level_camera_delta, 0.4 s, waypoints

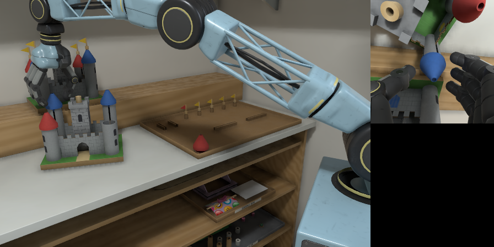R -446 258 1010, -16 98 11, -76 -5 -65, 63, tips 0 -42 176, 30 39 178, 0 44 179, -30 39 178. Camera 455, -1 34 94, 100 2 0

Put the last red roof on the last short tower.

R500468500500500500503t500496500i500504499m500500499r500504499
